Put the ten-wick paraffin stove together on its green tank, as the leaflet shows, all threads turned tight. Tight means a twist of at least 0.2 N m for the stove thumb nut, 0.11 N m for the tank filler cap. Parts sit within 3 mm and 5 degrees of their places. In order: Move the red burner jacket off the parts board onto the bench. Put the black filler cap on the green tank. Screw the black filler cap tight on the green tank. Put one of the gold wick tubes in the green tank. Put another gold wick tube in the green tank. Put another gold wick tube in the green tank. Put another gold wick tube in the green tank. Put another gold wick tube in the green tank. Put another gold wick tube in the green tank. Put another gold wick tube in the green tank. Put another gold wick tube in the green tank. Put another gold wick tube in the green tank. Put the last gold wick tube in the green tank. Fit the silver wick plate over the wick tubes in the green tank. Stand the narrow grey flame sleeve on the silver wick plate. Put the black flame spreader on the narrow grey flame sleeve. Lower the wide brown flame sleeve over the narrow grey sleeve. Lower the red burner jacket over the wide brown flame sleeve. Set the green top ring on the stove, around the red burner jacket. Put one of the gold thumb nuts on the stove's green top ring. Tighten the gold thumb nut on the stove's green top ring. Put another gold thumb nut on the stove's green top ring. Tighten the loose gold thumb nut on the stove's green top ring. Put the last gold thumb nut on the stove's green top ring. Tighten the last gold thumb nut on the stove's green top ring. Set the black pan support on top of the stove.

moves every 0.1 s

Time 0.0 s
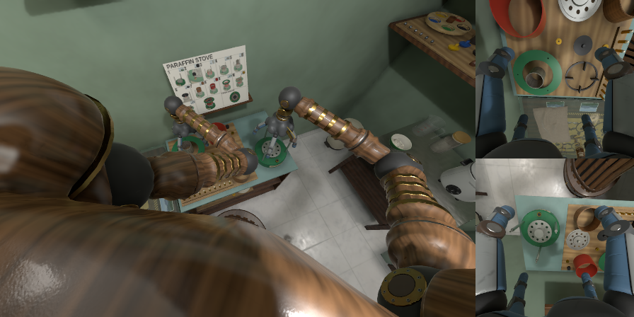C565 R550681362500600500407500537195t500390679i609500679m500609679r391500679e627618293 L429709380500600500593500463195t500610679i610500679m500390679r390500679e508646312

R500499499 L500499499t500499500i499500500m500501500r501500500
L496497492t500494500i494500500m500506500r506500500
L490495481t500488500i488500500m500512500r512500500
L482490470500499500500t500489500i488500500m500512500r512500500
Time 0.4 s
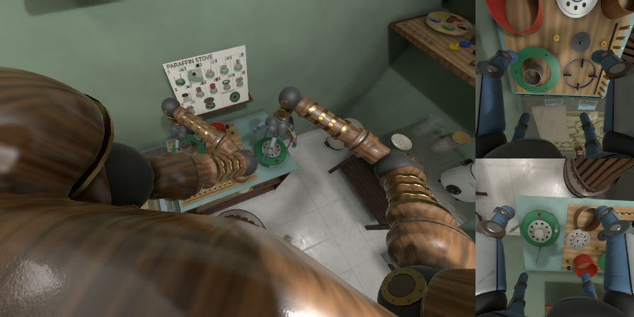C565 R550681362500600500407500537195t500390679i609500679m500609679r391500679e627618292 L426707375500600500593500463181t500600679i600500679m500400679r400500679e507647311

L475483464500498500500t500491500i489500500m500511500r511500500e496502501
L469476468500496500500t500495500i489500500m500511500r511500500e501487523
L466469477500493500500t500495500i489500500m500511500r511500500e502469548
L465465485499491500500t500494500i489500500m500511500r511500500e498458561
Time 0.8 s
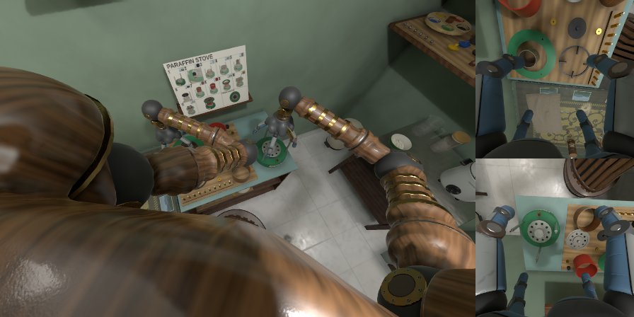C565 R550681363500600500407500537195t500390679i609500679m500609679r391500679e627618293 L412695363500600501595500470159t500592679i587500679m500413679r413500679e508641320

L464463488499490500500t500493500i489500500m500511500r511500500e491451566
L463462489499489500500t500492500i489500500m500511500r511500500e484450563
L463461488499489501500t500492500i489500500m500511500r511500500e475460551
L463460487499490501500t500491500i488500500m500512500r512500500e473462545
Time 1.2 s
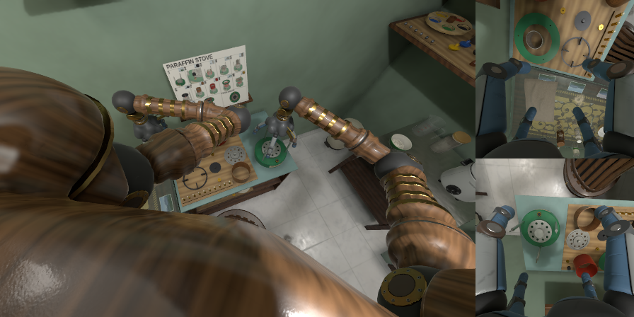C566 R550681362500600500407500537195t500390679i609500679m500609679r391500679e627618292 L397679358500600501599500485136t500582679i574500679m500426679r426500679e500622345

L464461485499490501500t500491500i488500500m500512500r512500500e470463541
R500499498 L465462484499490500500t500491500i488500500m500512500r512500500e468458540
L465462483499490501500t500491500i488500500m500512500r512500500e465464533
L466461482500490501500t500489500i488500500m500512500r512500500e465462529
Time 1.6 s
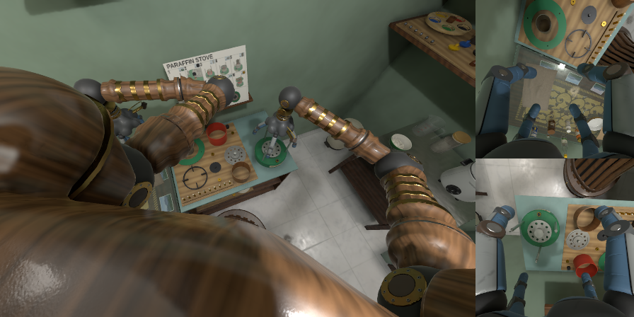C565 R550681362500600500407500537195t500390679i609500679m500609679r391500679e627618292 L381663351500600500600500500110t500570679i559500679m500441679r441500679e485605363

L467462480500490501500t500488500i488500500m500512500r512500500e463460526
L468462478499490500500t500488500i487500500m500513500r513500500e462467521
L469462477499490500500t500488500i487500500m500513500r513500500
L469462476499490501500t500487500i487500500m500513500r513500500
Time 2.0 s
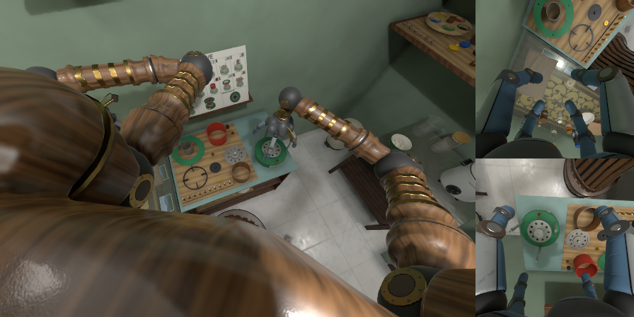C565 R550681362500600500407500537195t500390679i609500679m500609679r391500679e627618292 L369649343501600501599499514083t500557679i546500679m500454679r454500679e466591373

L470463475500490501500t500487500i489500500m500511500r511500500
L472463474500490500500t500487500i494500500m500506500r506500500
L472463472499491500500t500487500i496500500m500504500r504500500e458476505
L473463471499491500500t500495498i492500497m500508497r508500497
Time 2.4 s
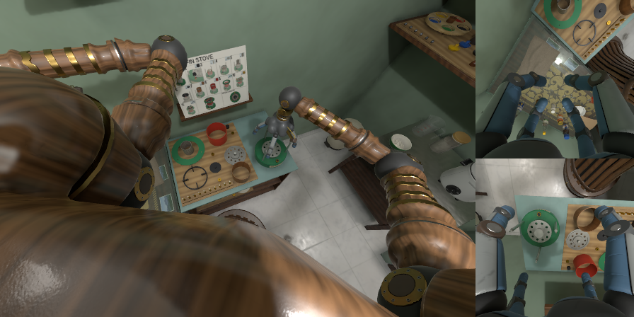C565 R550681362500600500407500537195t500390679i609500679m500609679r391500679e628618292 L355630331500600500596500530054t500538679i535500679m500465679r465500679e447582376

L474463470500490500500t500489495i481500492m500519492r519500492
L476464469500490501500t500497499i497500499m500503499r503500499
L477464468500491501500t500492498i494500497m500506497r506500497
L478464467500491500500t500504503i511500504m500489504r489500504
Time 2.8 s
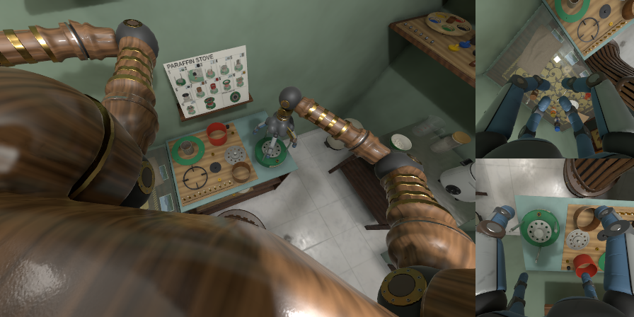C565 R550681362500600500407500537195t500390679i609500679m500609679r391500679e628618292 L345617320500600501591500542039t500532677i526500676m500474676r474500676e427571375

L479464466500491500500t500503502
L479465465499490500500e463475490
L480465465499490500500
L481465465500491500500
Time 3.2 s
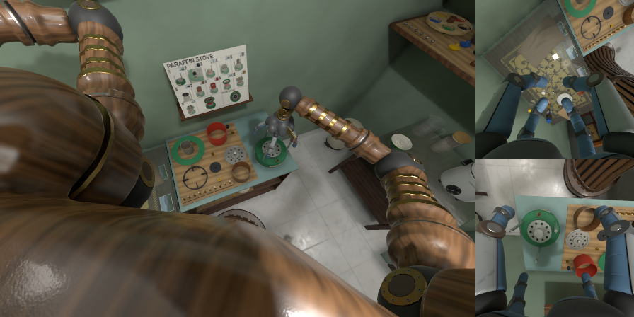C565 R550681362500600500407500537195t500390679i609500679m500609679r391500679e628618292 L335598303500600500583499556050t500535679i534500678m500466678r466500678e409559370

L481466466500492500500e468475485
L484471470500493500500e478467487
L488477477500494501500e490462490
L494486485499496501500e499473495
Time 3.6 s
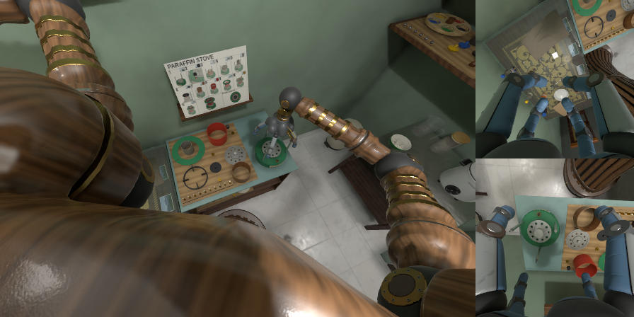C565 R551681363500600500407500537195t500390679i609500679m500609679r391500679e628618293 L328588293500600501577499564050t500535679i534500678m500465678r466500678e398545364

L499494494e503489499
L501498499e504500502
hold
hold
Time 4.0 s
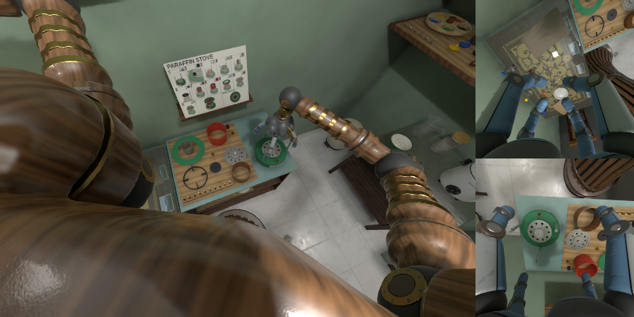C565 R550681363500600500407500537195t500390679i609500679m500609679r391500679e628618292 L327587292500600500576500565050t500535679i534500678m500465678r466500678e397541363

hold
hold
hold
hold
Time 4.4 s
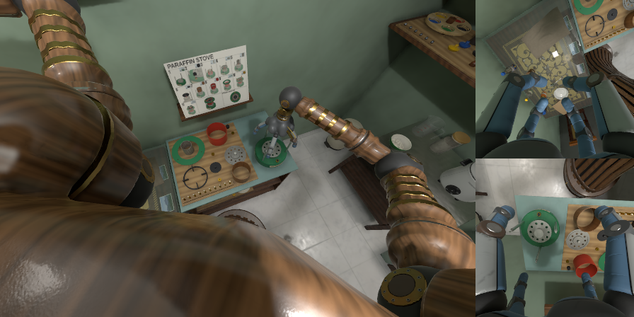C565 R551681363500600500407500537195t500390679i609500679m500609679r391500679e628618293 L328587292500600500576500565050t500535679i534500678m500465678r466500678e397542363

hold
hold
L501499497
hold
